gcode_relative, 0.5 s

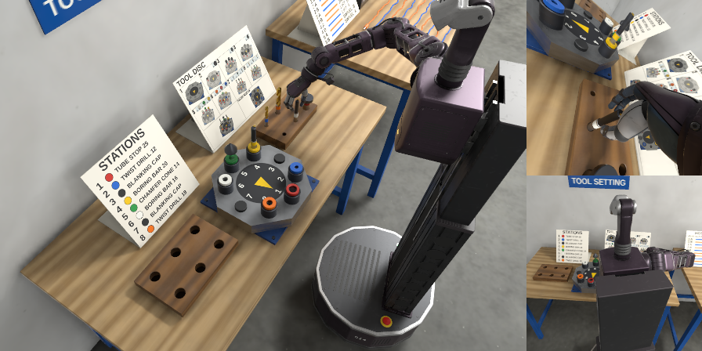R 475 -244 894, -1 0 -100, 69 72 0, 30, tips 13 18 104, 20 60 105, 5 61 105, -8 34 55, -18 33 50. Base. Camera 220 920 1997, 19 -58 -79, -95 -32 1

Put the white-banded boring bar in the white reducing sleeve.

G91 G1 X0.0 Y0.0 Z0.0 A0.0 B0.0 C0.0 S21.8
M100 (thumb) 0.3 3.4 -0.1
M100 (index) -0.3 -3.4 0.2
M100 (middle) 0.2 -4.6 0.3
